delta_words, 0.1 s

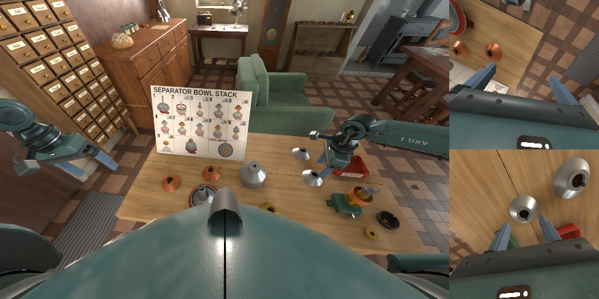R 375 489 318, 1 100 0, 31 0 95, 59. L -391 387 247, 21 98 1, -98 21 -6, 110. Base. Head 0 50. Camera 570, 0 77 64, 100 0 0

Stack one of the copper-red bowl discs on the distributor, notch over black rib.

R right 0 L right 31 down 32 away 6 cw 5 tipright 2 B500500500
